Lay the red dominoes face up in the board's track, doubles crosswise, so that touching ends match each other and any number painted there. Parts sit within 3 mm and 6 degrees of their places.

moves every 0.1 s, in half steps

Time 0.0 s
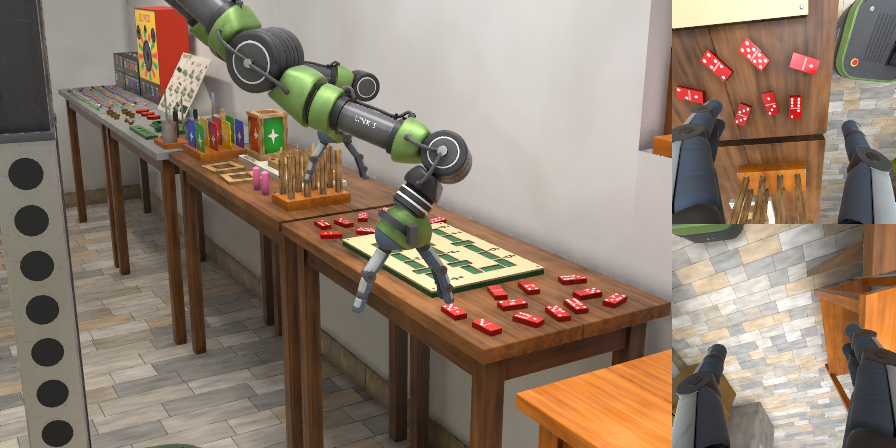C517 R523628570500600500596500529126t500425646i512574647m488574647e468536608 L496627781500600500404500471126t500575645i512426647m488426647e435541762

R496496502t500501500i500499500m500499500 L497498500t500499500i500501500m500501500
R496498512500496500500t500509500i500491500m500491500 L493502500500504497500t500491500i500509500m500509500
R497500528501490498500t500512500i500488500m500488500 L490506497501510496500t500488500i500512500m500512500
R498504560501478498500t500511500i500489500m500489500 L477518491500522490500t500489500i500511500m500511500
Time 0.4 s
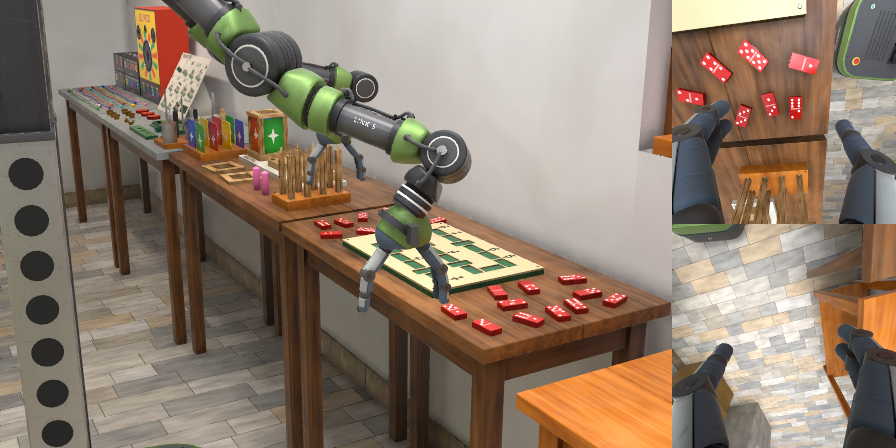C517 R523628572500600501595500533112t500434646i512564647m488564647e467538609 L495628780501600500403501474113t500566646i512436647m488436647e434542762

R495508595501466496500t500510499i500490499m500490499 L462530485499538484500t500489500i500511500m500511500
R488512627501454496500t500511500i500489500m500489500 L439540478498554482500t500489500i500511500m500511500
R475514645501446496500t500511500i500489500m500489500 L420544474500566480500t500489500i500511500m500511500
R463516651502440497500t500512500i500488500m500488500 L407542472500572483500t500489500i500511500m500511500
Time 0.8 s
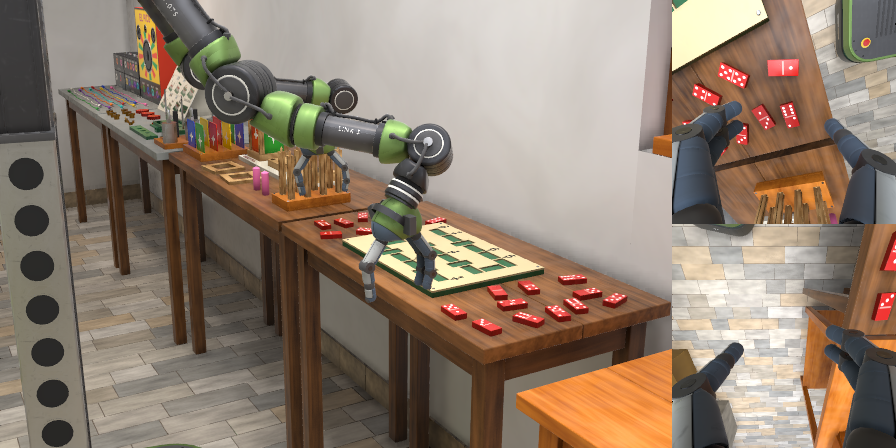C517 R521630593502600501582498557088t500447646i512552647m488552647e455551622 L486635776512599497401512506089t500553646i512448647m488448647e418554756

R450518649502438497500t500511500i500489500m500489500 L398538471502576487500t500489500i500511500m500511500
R437520642502438497500t500511500i500489500m500489500 L392532472504574491500t500489500i500511500m500511500
R425520635502438497500t500511500i500488500m500488500 L388528474505572494500t500489500i500511500m500511500
R412520629501436498500t500512500i500488500m500488500 L388522478507570497500t500489500i500512500m500512500
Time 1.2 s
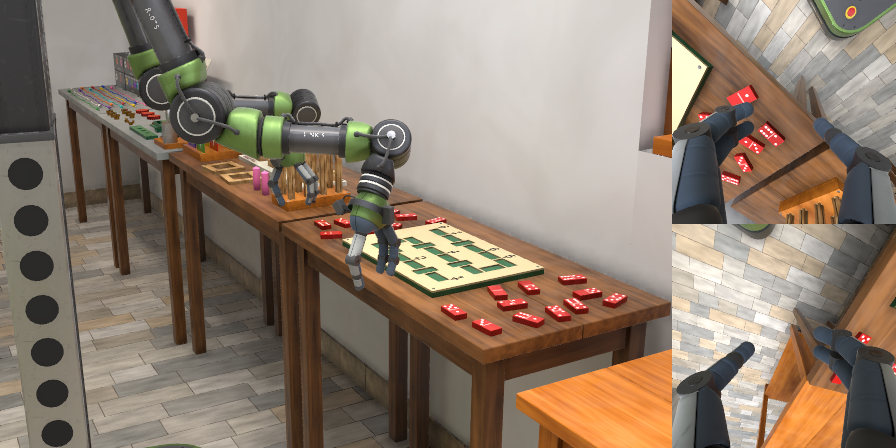C517 R513633615503600503560496580065t500458646i512540647m488540647e436562635 L470640772515599494411517543066t500542646i512459647m488459647e394565749

R399520620500434500500t500512500i500488500m500488500 L387516483507568500500t500488500i500512500m500512500
R387520609500434500500t500508500i500493500m500493500 L385512489509564504500t500488500i500512500m500512500
R377522599500432500500t500504499i500496499m500496499 L384508490510562507500t500496499i500503499m500503499
R372522582498430499500t500504500i500496500m500496500 L386506494510560510500t500493498i500506499m500506499
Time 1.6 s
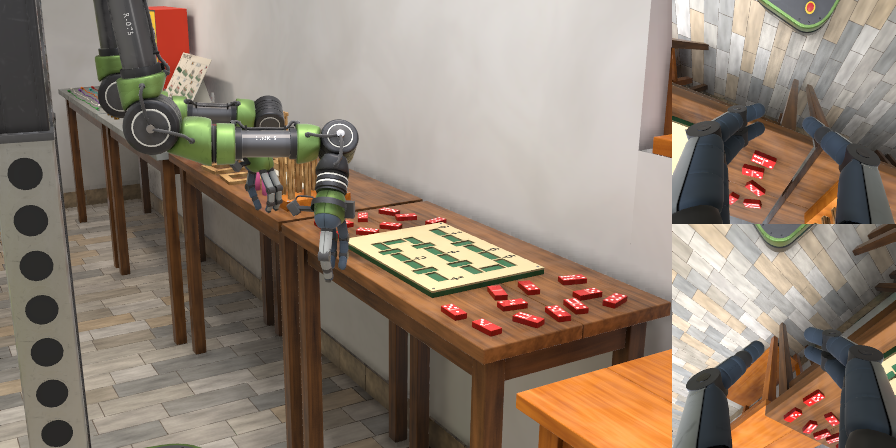C517 R492638636502600503519497598043t500469645i512530647m488530647e413567639 L448643769510599493438512577042t500530646i512471647m488471647e373568743

R366522569497430500500t500503499i500498499m500498499 L389502497512558511500t500498500i500502500m500502500
R373520549497436500500t500506499i500496499m500496499 L398498501512552511500t500494499i500504499m500504499
R389518534497444500500t500501500i500499500m500499500 L414496502510544510500t500500501i500501500m500501500
R414514520497456500500t500503500i500497500m500497500 L436496503509534509500t500498500i500502500m500502500
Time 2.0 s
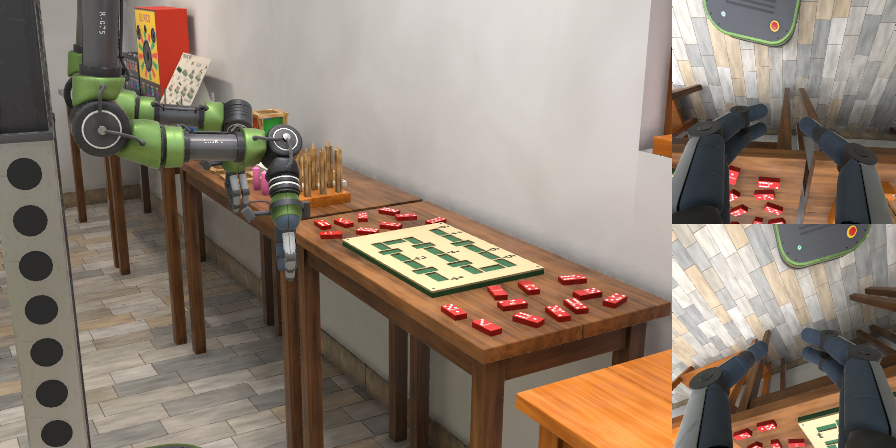C517 R471641645501600501482499598036t500473645i512527646m488527646e390567633 L431643770502600497463503593035t500526645i512474646m488474646e355566740

R441510510497468500500t500499501i500501501m500501501 L456498503505522506500t500502501i500500501m500500501
R465506504499482502500t500503500i500498500m500498500 L474498501505514504500t500501500
Rt500499500i500500501m500500501
hold
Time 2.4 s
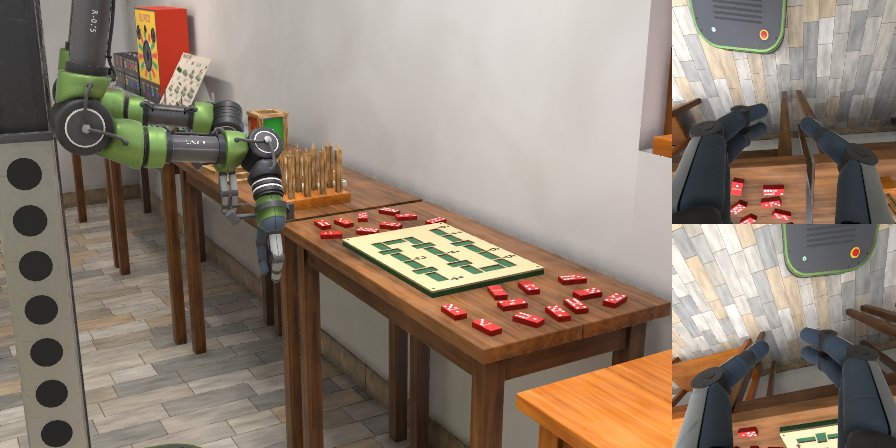C517 R465642646500600500471500596035t500474645i512526647m488526647e384565628 L427642770500600500471500596036t500527645i512474647m488474647e350565739

hold
hold
R498494499 L497494500
R498484499i500500499m500500499e498484499 L497484500e501484498
R498472499e498472499 L498474499e503472500
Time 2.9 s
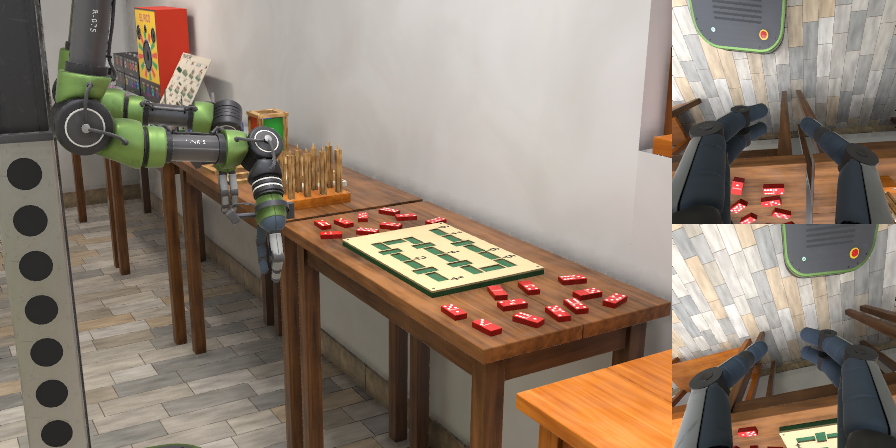C517 R465641646500600500471500596036t500473645i512526647m488526647e383565628 L427641770500600500471500596036t500527645i512474647m488474647e349565739

R500472500e500468500 L498472499e503468500
hold
hold
hold
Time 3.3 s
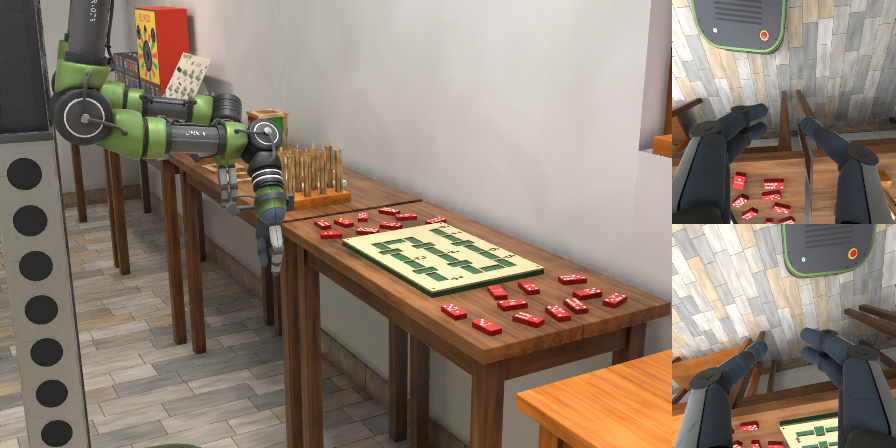C517 R465638646500600500471500596036t500473645i512526646m488526646e384561628 L427638770500600500471500596036t500527645i512474647m488474647e350561739

L500498500
B502499500
R497498500 B508498501
B516495502
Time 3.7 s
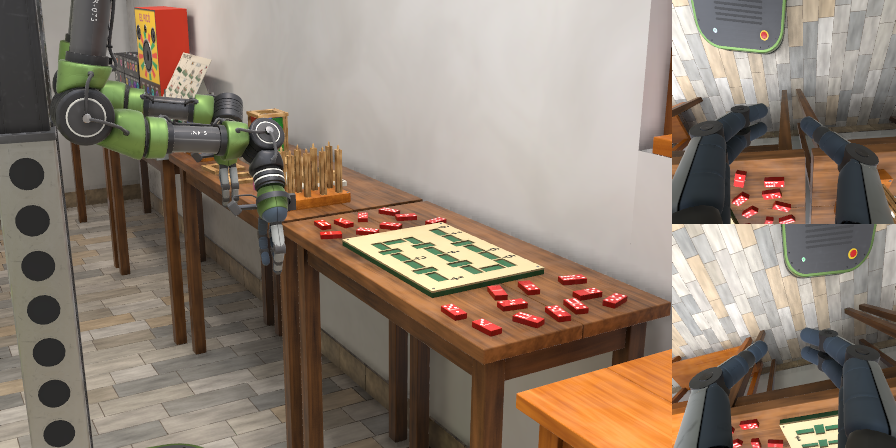C517 R466637646500600500471500596036t500473645i512526646m488526646e385561628 L428638770500600500471500596036t500527645i512474647m488474647e351561739

R503500500 B523492502
B530490503
B538489503
B544487504
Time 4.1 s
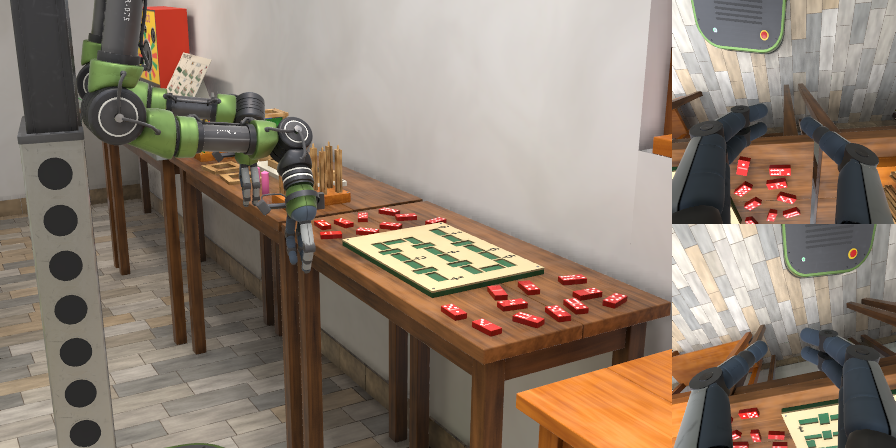C517 R482637647500600500470500595036t500473645i512526646m488526646e399561629 L443638770500600500470500595036t500527645i512474647m488474647e364561739

B549484505
B553483505
B557482505
B559482506
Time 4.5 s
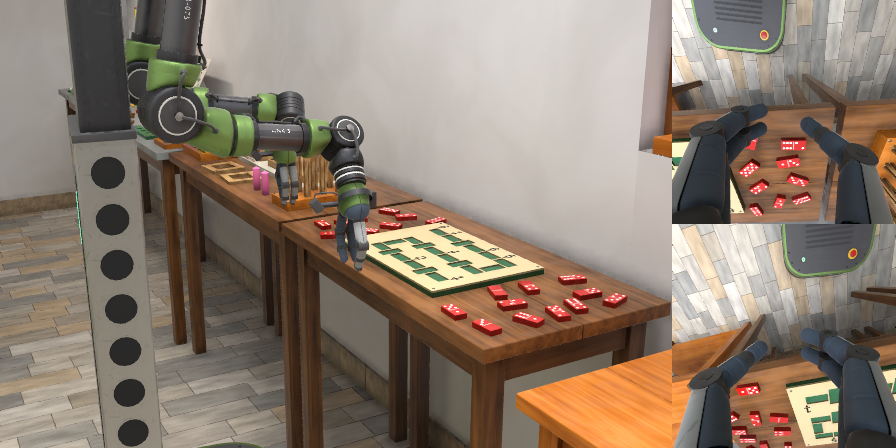C517 R508638648500600500469500595036t500473645i512526646m488526646e424561629 L467638771500600500469500595036t500527645i512474647m488474647e387561739

B562481506
B563480506
B563480506
B562481506
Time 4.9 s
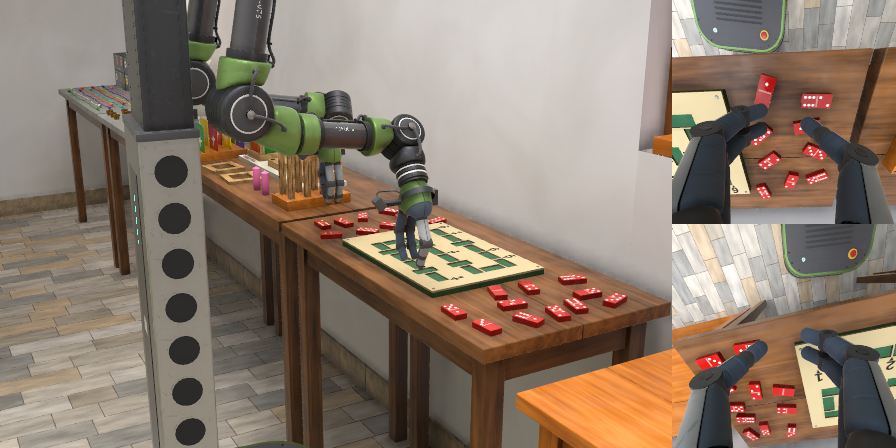C517 R534638651500600500467500594036t500473645i512526646m488526646e454561630 L491638773500600500467500594036t500527645i512474647m488474647e415561739

B560481506
B557482506
B554483505
B550485504
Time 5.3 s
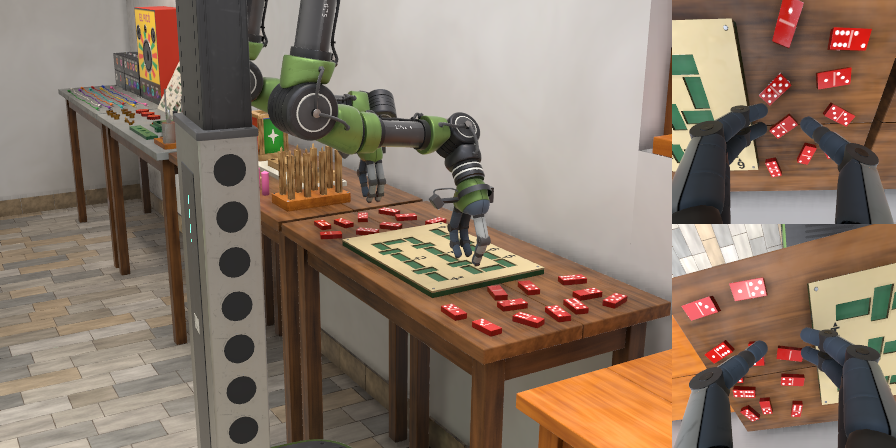C517 R565638654500600500465500594036t500473645i512526646m488526646e482561631 L520638775500600500465500594036t500527645i512474647m488474647e441561740

B544486504
B538488504
B531490503
B524492502
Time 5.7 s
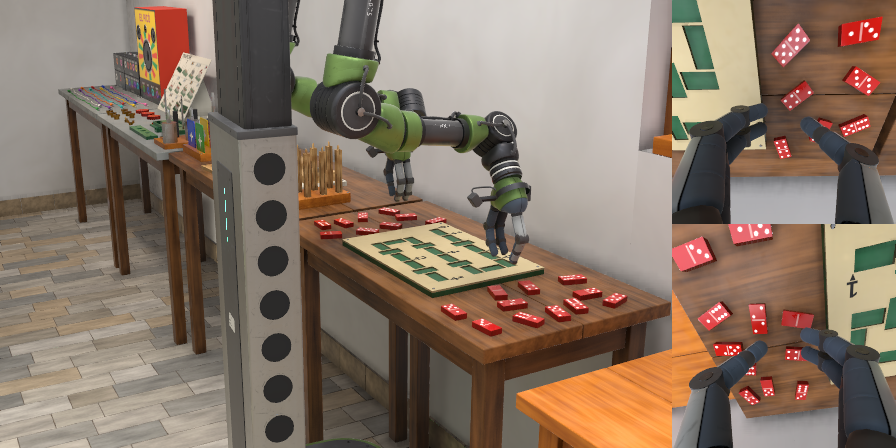C517 R582638656500600500464500593036t500473645i512526646m488526646e500561632 L535638777500600500464500593036t500527645i512474647m488474647e458561741

B517494502
B509497501
hold
hold
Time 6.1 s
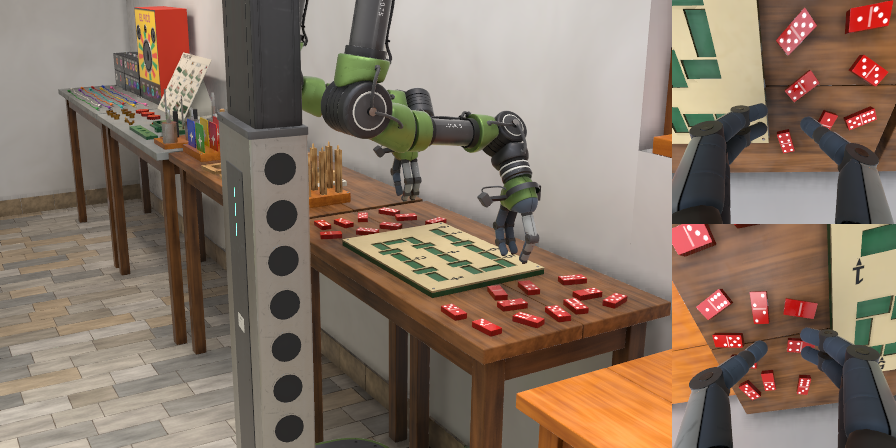C517 R586638656500600500464500593036t500473645i512526646m488526646e505561632 L539638777500600500464500593036t500527645i512474647m488474647e463561741

hold
hold
hold
hold
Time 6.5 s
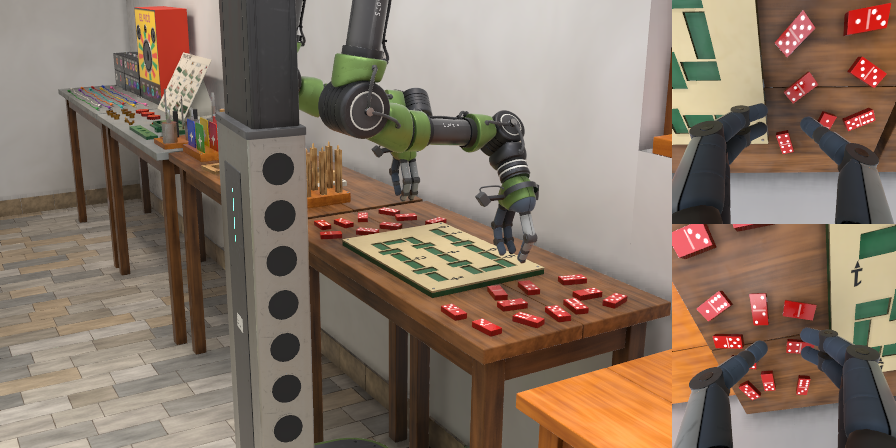C517 R585638656500600500464500593036t500473645i512526646m488526646e505561633 L538638777500600500464500593036t500527645i512474647m488474647e463561741

hold
R497504488500502500500
R493512473500504500500
R490530453500508500500
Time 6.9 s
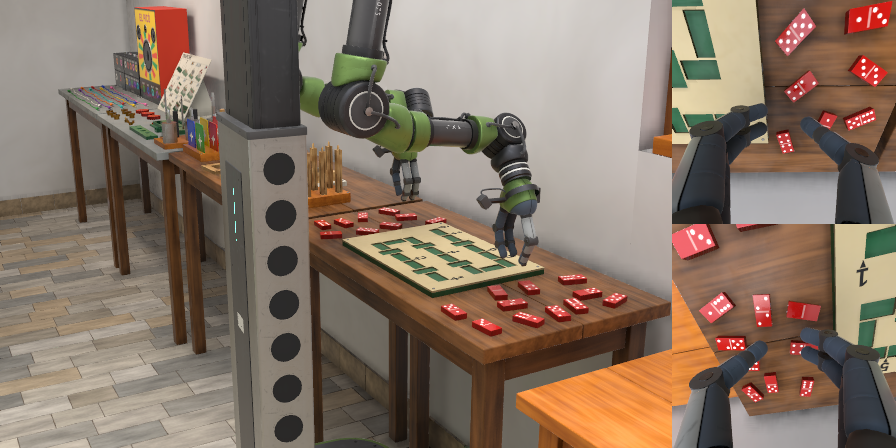C517 R585639653500600500465500594036t500473645i512526646m488526646e505561633 L538638777500600500464500593036t500527645i512474647m488474647e463561741

R488550442500510500500
R489562447500510500500
R492564460
R496552478
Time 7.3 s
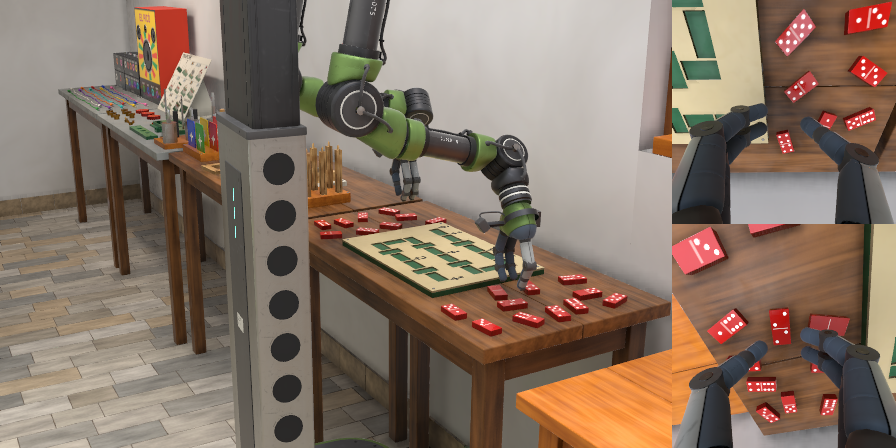C517 R583649645499600500470499595036t500473645i512526646m488526646e503560635 L538638777500600500464500593036t500527645i512474647m488474647e463561741

R497538490
hold
R498508499
hold
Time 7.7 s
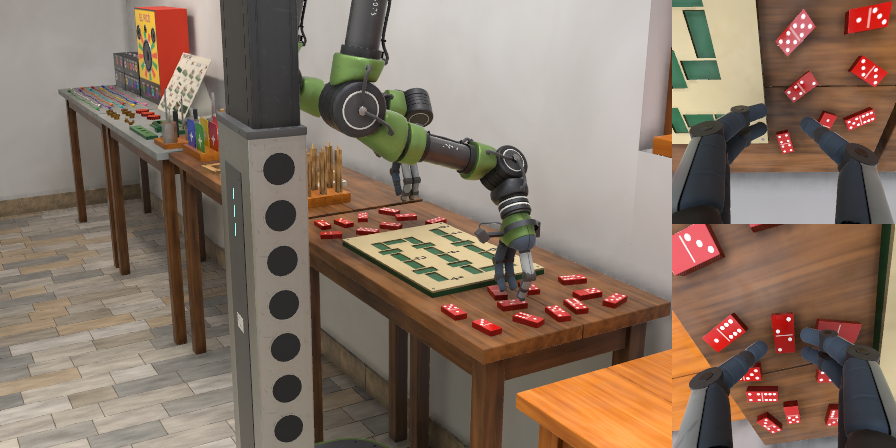C517 R583653644499600500470500595036t500473645i512526646m488526646e504561636 L538638777500600500464500593036t500527645i512474647m488474647e463561741

hold
hold
R497512500500500497500
R496526499
R496532499
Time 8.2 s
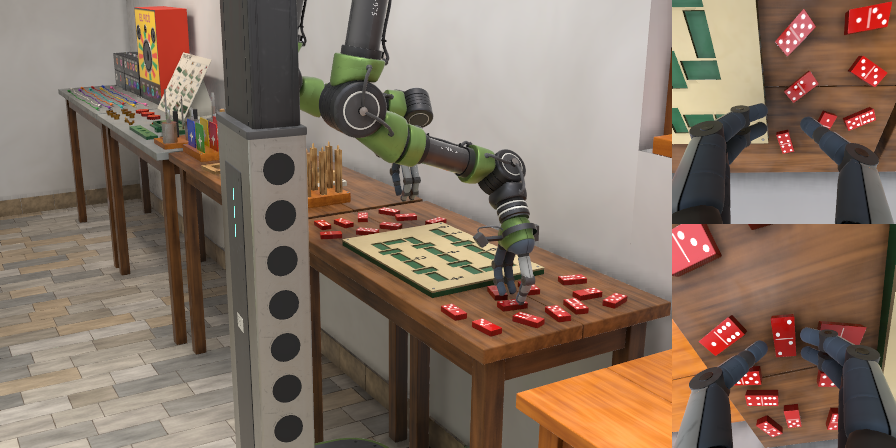C517 R583655644500600500470500595036t500473645i512526646m488526646e504561636 L538638777500600500464500593036t500527645i512474647m488474647e463561741

R498530499
R498520499
hold
hold
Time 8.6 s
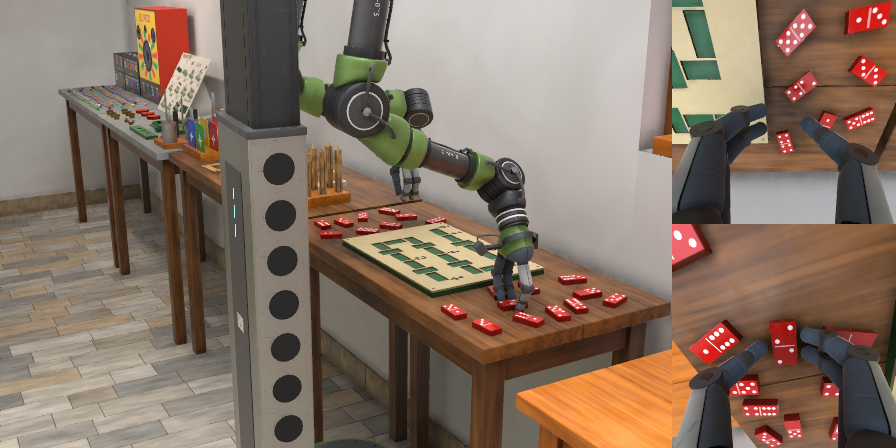C517 R583659644501600500470500595036t500473645i512526646m488526646e506561637 L538638777500600500464500593036t500527645i512474647m488474647e463561741

hold
hold
Rt500504500i500496500m500496500 L496500502500494500500
R500498500500502500500 L491500506500488500500
Rt500504500 L482500512500476500500
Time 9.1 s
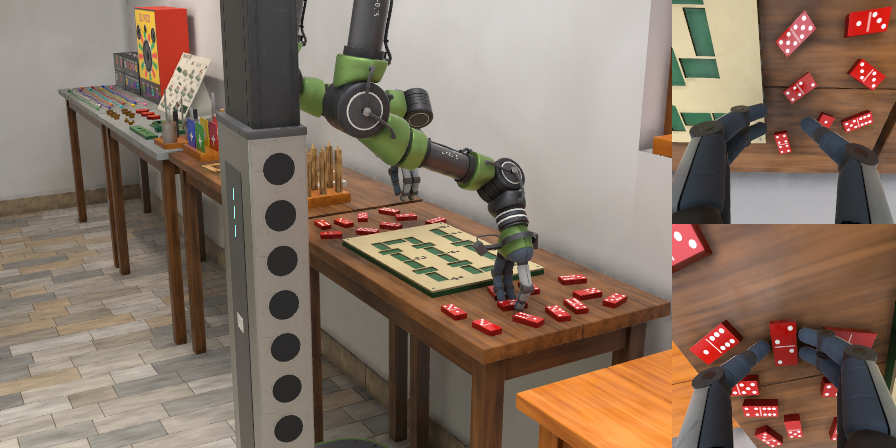C517 R583659644501600500471500596030t500476645i512523646m488523646e506561637 L537638778500600500460500592036t500527645i512474647m488474647e464561741

Rt500504500i500496500m500496500 L471502516500464500500
R497500500t500504500i500496500m500496500 L463504520500456500500
R497498500t500504500i500496500m500496500 L458504524500450500500
R497484500t500499500i500496500m500496500 L454506523500448500500
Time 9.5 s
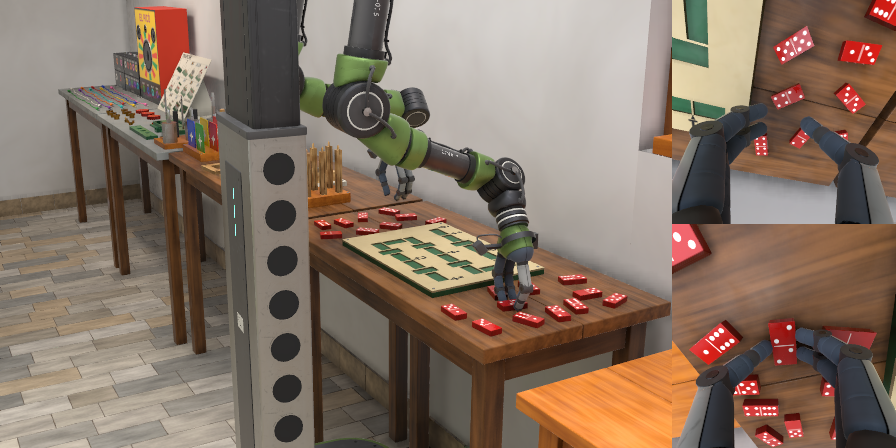C517 R583659644501600500471500596025t500479645i512521646m488521646e506561637 L532639781500600500441500581036t500527645i512474647m488474647e464561739

R498466506t500502500i500499500m500499500 L451506524500448500500
R495446531500498500500t500506498i500497499m500497499 L448506521502448501500
R490434565500496500500t500510496i500496498m500496498 L445506522502448501500
R487442604502494501500t500509497i500495498m500495498 L443508518500448500500
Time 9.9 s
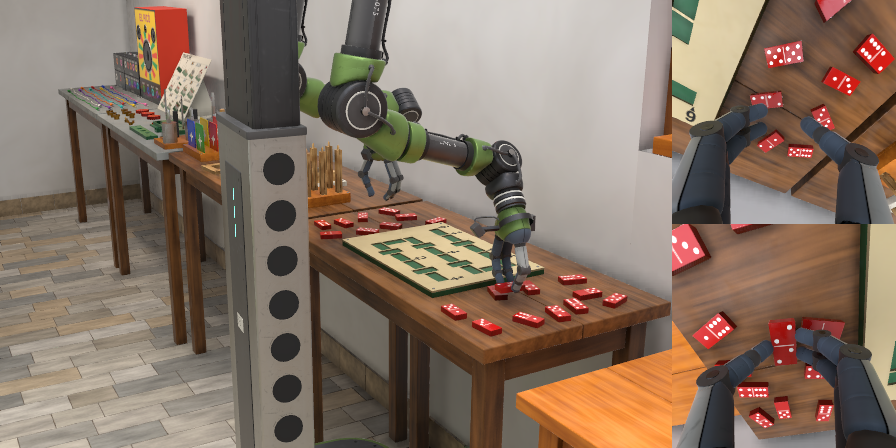C517 R582650651501600500470501595023t500480645i512520646m488520646e504561634 L523640785500600500417500555036t500527645i512474647m488474647e465561735

R484462629502492501500t500508497i500493498m500493498 L440510518500448500500
R482482645502492501500t500507498 L438510517499448502500
R480492651502492501500 L438510514499448502500
R479498652500492503500 L436512513500448500500
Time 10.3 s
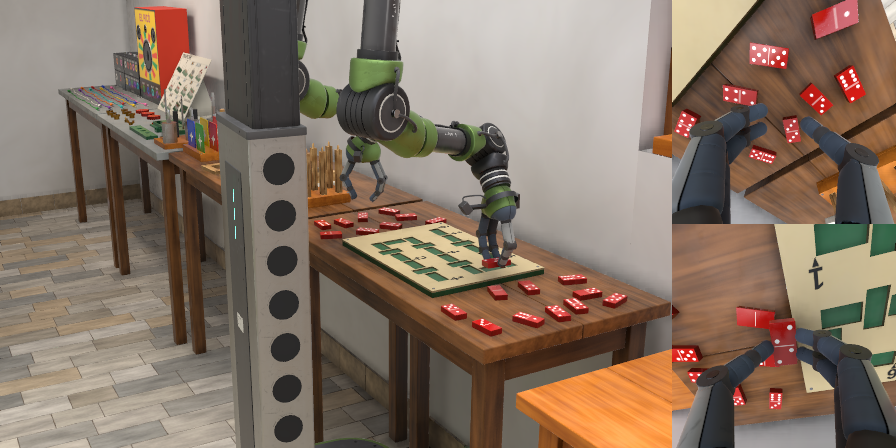C517 R579646675501600500465501594022t500480645i512520646m488520646e514562633 L512642788500600500404500527036t500527645i512474647m488474647e466560731

R479500652500492503500 L433512511502450501500
R478500654502492501500 L431512507502450501500
R478498654502492501500 L429514506502448501500
R479498652502492501500 L429516503500448500500
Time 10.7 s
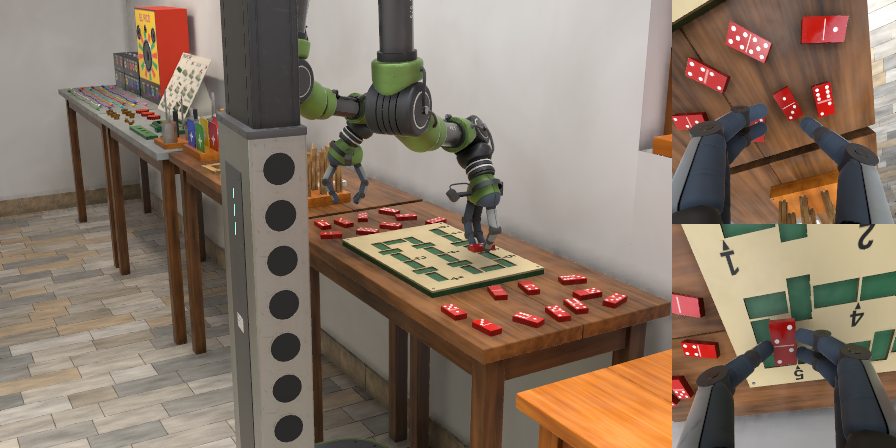C517 R575646701501600500461501592022t500480645i512520646m488520646e526563645 L500644789500600500400500497036t500527645i512474647m488474647e468560726

R480500651502492501500 L430518499500448500500
R480504648502492501500 L432520495499450502500
R480506641502492501500 L436524493499452502500
R482512620502494501500 L449528493502462501500
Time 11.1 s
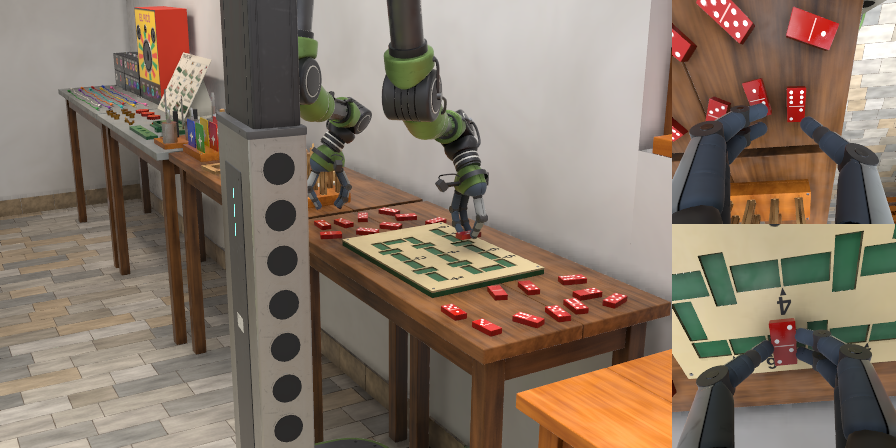C517 R572647726500600500456500590022t500480645i512520646m488520646e534560665 L489648789500600500405500468036t500527645i512474647m488474647e474559722

R487518594502496501500 L463530493502474501500
R490522555 L479526495500486500500
R494522525502498501500 L491518496
hold
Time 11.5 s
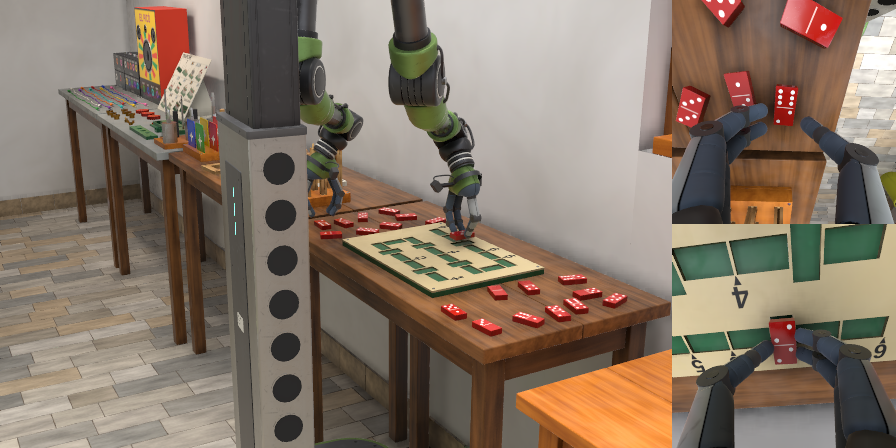C517 R570651736500600500455500589022t500480645i512520646m488520646e537555680 L486652788500600500409500459036t500527645i512474647m488474647e476560721

R500508497 L498504496
hold
hold
hold
hold
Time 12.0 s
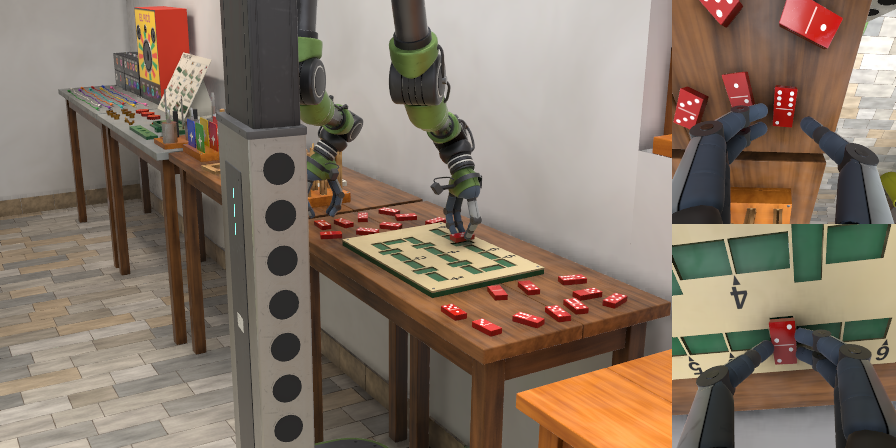C517 R571652736500600500455500589022t500480645i512520646m488520646e538555680 L486653788500600500409500459036t500527645i512474647m488474647e477560722

hold
L498498496
R500496497 L498496496
hold
R500498497
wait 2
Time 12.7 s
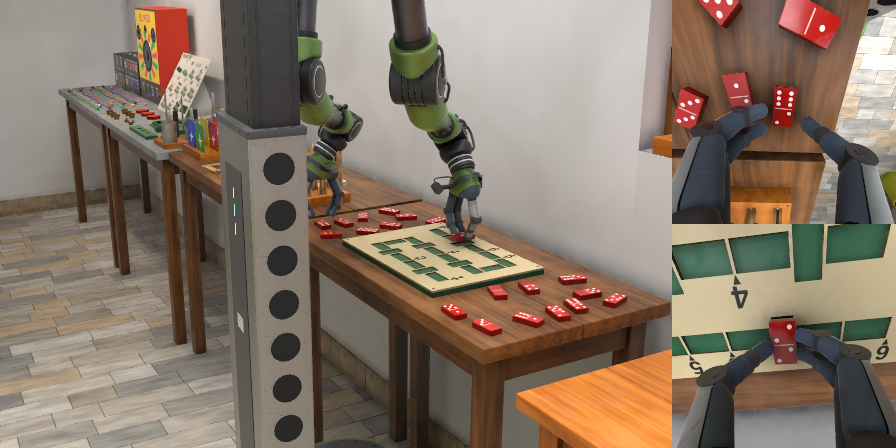C517 R571652736500600500455500589022t500480645i512520646m488520646e538555680 L486652788500600500409500459036t500527645i512474647m488474647e476560721

R500506497 L500514497
R500514497 L500526497502500501500
R500518497498500499500 L500534497
R500516497 L500530497
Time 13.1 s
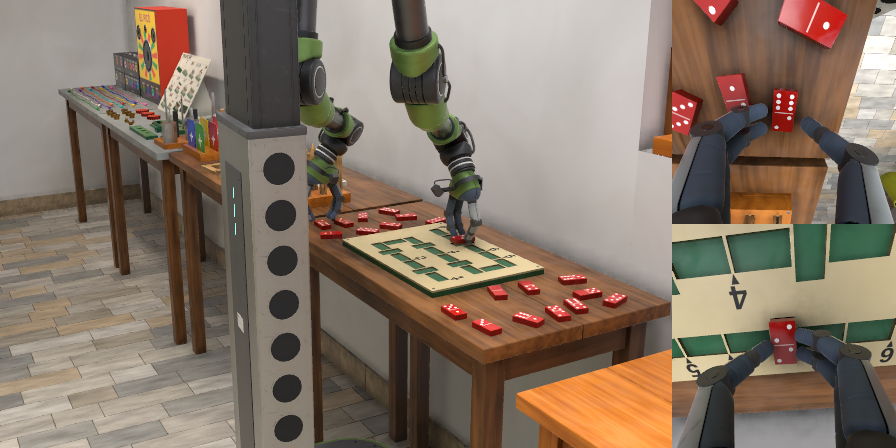C517 R571654736500600500455500589022t500480645i512520646m488520646e538554682 L486656788500600500409500459036t500527645i512474647m488474647e477560723

R500510497 L498520499
hold
L500502497
R498500499
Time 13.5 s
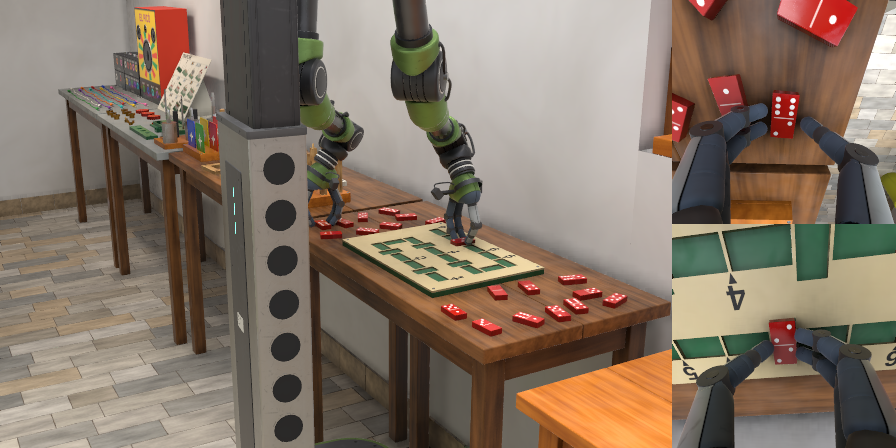C517 R571655736500600499455501589022t500480645i512520646m488520646e539553683 L486659788500600500409500459036t500527645i512474647m488474647e477560724

hold
hold
hold
Rt500504499i500497499m500497499 Lt500495500i500506500m500506500
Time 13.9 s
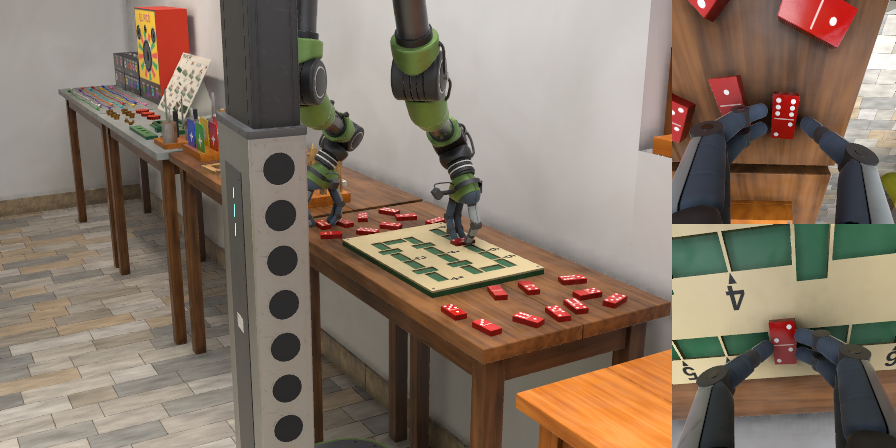C517 R571655736500600500455500589022t500480645i512519646m488519646e539553683 L486659788500600500409500459036t500527645i512474647m488474647e477560724

R500498497t500501500i500501500m500500501
Rt500499500i500502500m500502500
R500496497t500497500i500503500m500503500 Lt500495500i500506500m500506500
R498490499t500496500i500504500m500504500 Lt500495500i500506500m500506500
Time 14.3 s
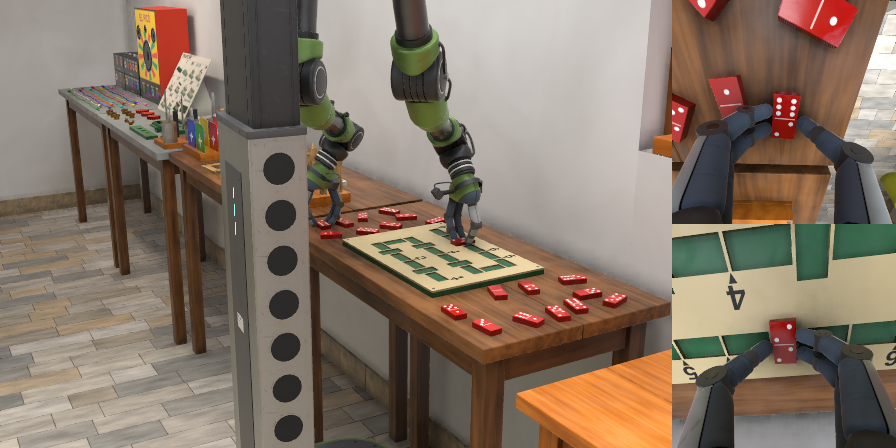C517 R571655736500600499455500589026t500478645i512521646m488521646e539553683 L486659788500600500409500459026t500522645i512480647m488480647e477560724

R500480497501498498500t500496500m500504500 L498496499t500501500i500506500m500506500
R499466484501492498500t500497500i500503500 L498482499t500497499i500503499m500503499
R500458466500486500500t500498500i500502500 L506464499t500493498i500504498m500504498
R503460438500474500500t500498500m500502500 L535444503504498498500t500489496i500505497m500505497
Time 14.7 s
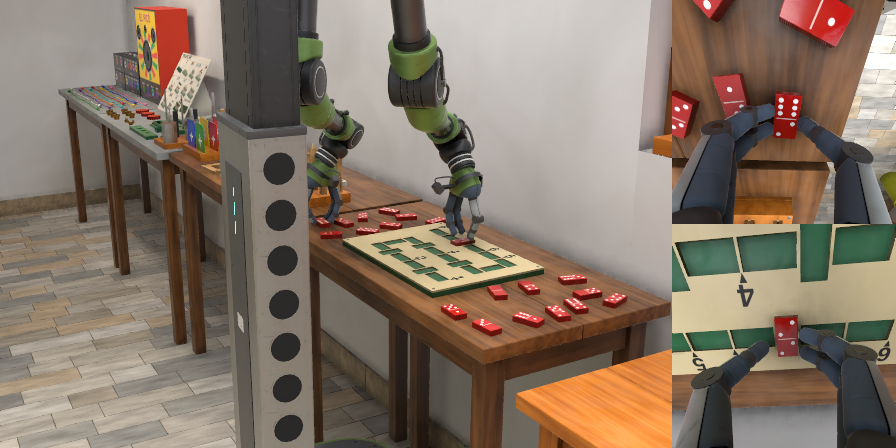C517 R571650734500600500451500587033t500475645i512525646m488525647e536556676 L486656788500600500409500459024t500523646i512482647m488482647e477560723

R508470414500462500500m500501500 L573432505511498495500
R508482397500454500500 L611440493514498491500t500490497i500507498m500507498
R510490391500450500500 L633458473514498488500i500508498m500508498
R508494390500450500500 L642476447511500485500t500492498
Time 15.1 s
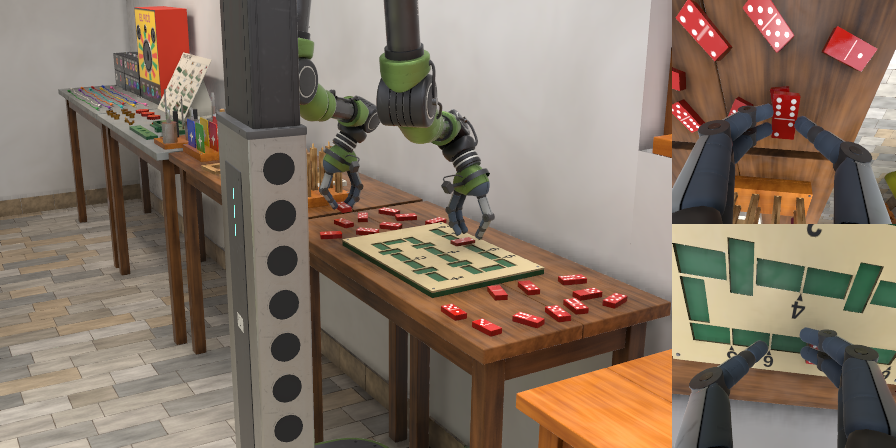C517 R573646719500600500432500573035t500473645i512526646m488526647e530562656 L502646788503600507409506458023t500520645i512481647m488481647e470560725

R508496390500448500500 L638488425504500484500
R508498390501448498500 L628496405496498485500
R508500390501448498500 L618498391491498489500
R508500390500450497500 L610500382487498491500
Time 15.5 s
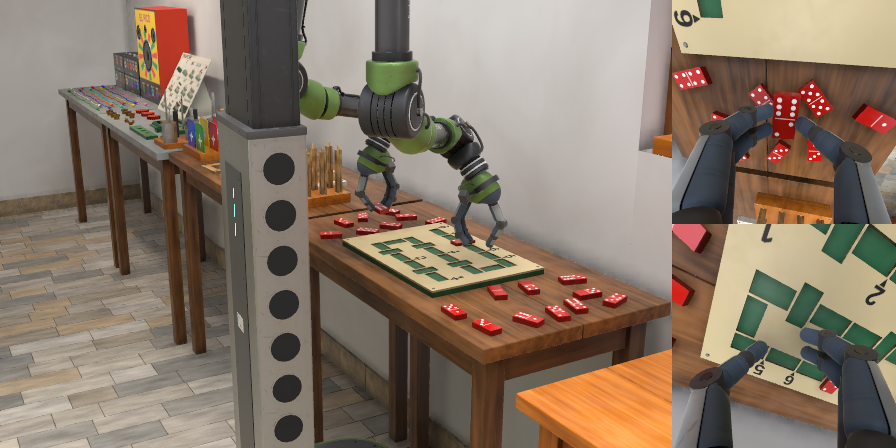C517 R574646700500600500413499549035t500473645i512526646m488526647e521563636 L525645774510599509410513458023t500521645i512481647m488481647e465560734

R508500390500450497500 L606500377487498493500
R508500390500450497500 L604500376486498495500
R507502391500450500500 L609500376488498496500
R507504394500450500500 L614500383488498499500
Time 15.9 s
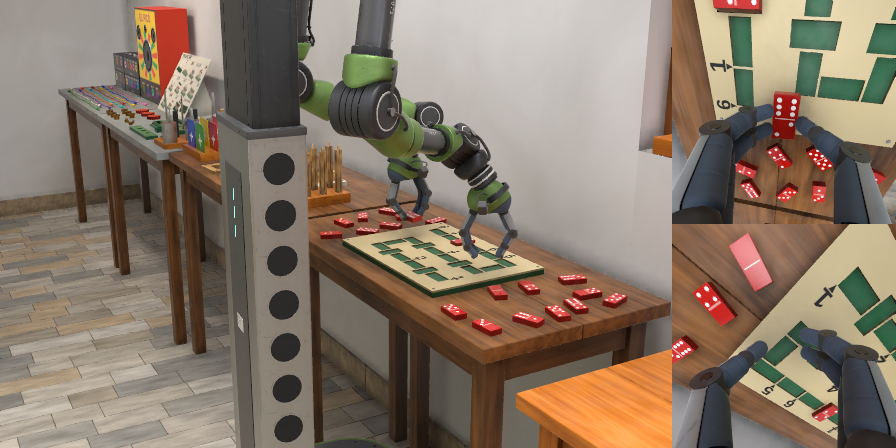C517 R576646681500600500402499521035t500473645i512526646m488526647e508560623 L544645753513599503411513456023t500521645i512481647m488481647e471562743

R507508401500452500500 L618502388490498503500
R508512414500458497500 L624506397493498510500
R507514429500466497500 L622512406496498516500
R505518445500474497500 L608518422499498519500
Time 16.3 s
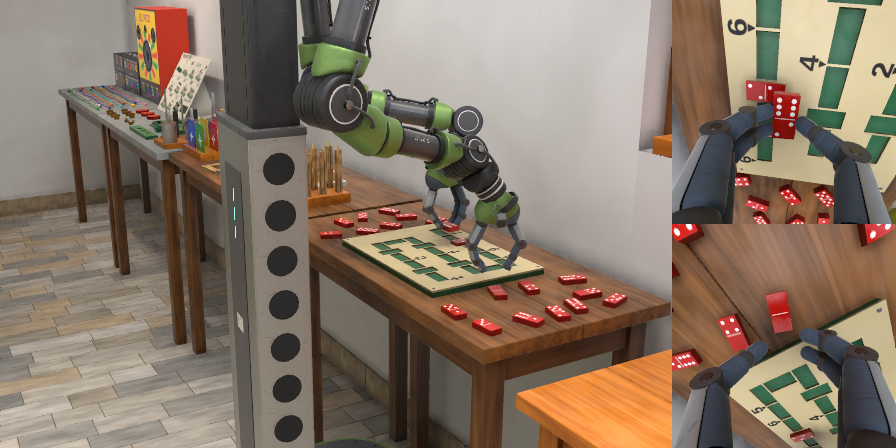C517 R577648667499600500400499498035t500473645i512526646m488526647e494556624 L561646737510600500411509455023t500521645i512481647m488481647e493563746

R505520459500482497500 L585522440501498516500
R502522477 L551524463500498510500
R498520489 L524524483
R498514496500498500500 L505516494499500502500
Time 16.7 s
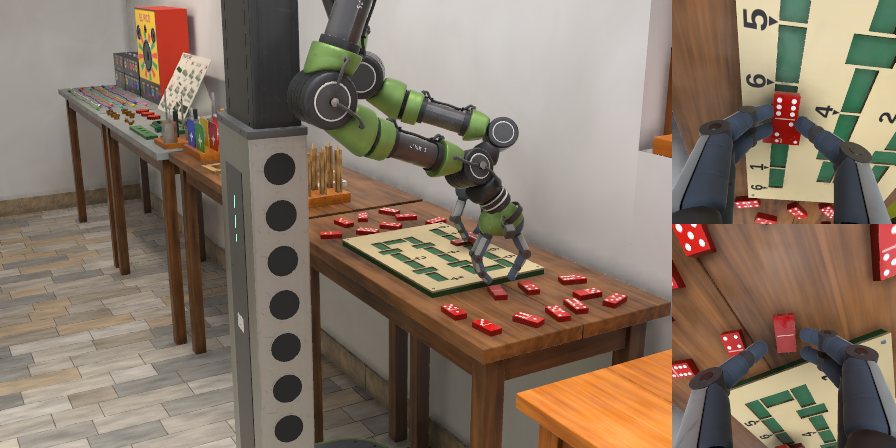C517 R578652661500600500401500487035t500473645i512526646m488526647e491556628 L575651727500600500411500454023t500521645i512481647m488481647e512559743

L498508499
R497500500
hold
hold
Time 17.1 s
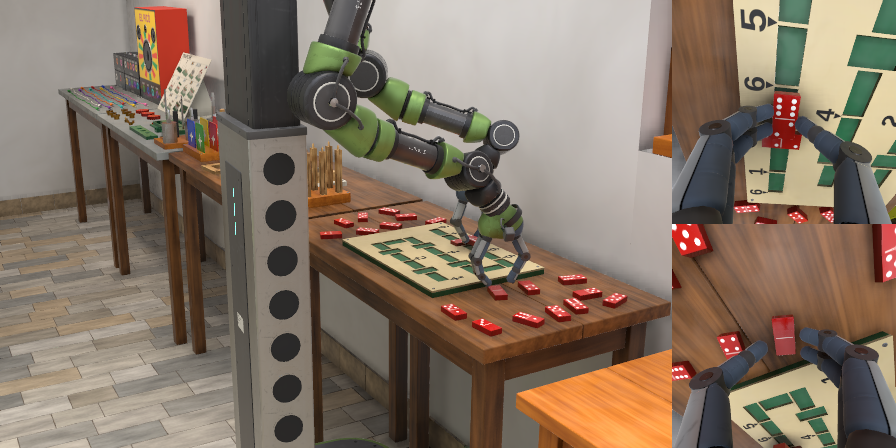C517 R578653661500600500401500487035t500473645i512526646m488526647e491556629 L575652727500600500411500454023t500521645i512481647m488481647e513559743

hold
hold
L499500502
R496500502
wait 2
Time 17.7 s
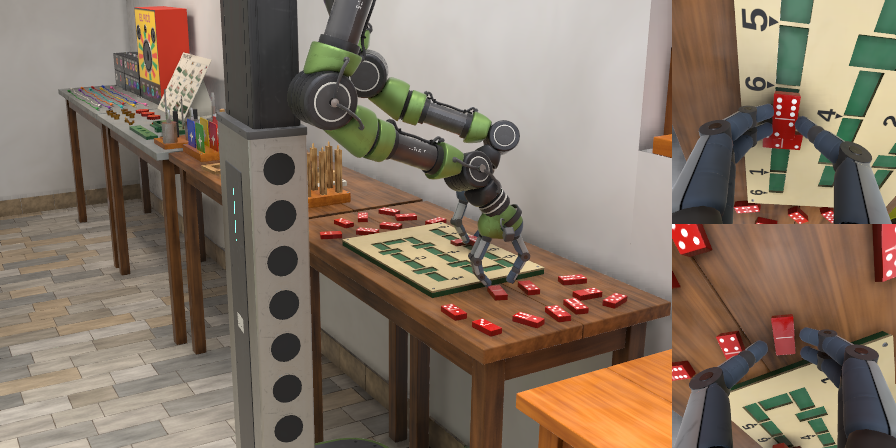C517 R578653661500600500401500487035t500473645i512526646m488526647e491556629 L576652727500600500411500454023t500521645i512481647m488481647e514559743

hold
R498512499 L498506499
R498524499498500499500 L498514499
R497532500 L498518499
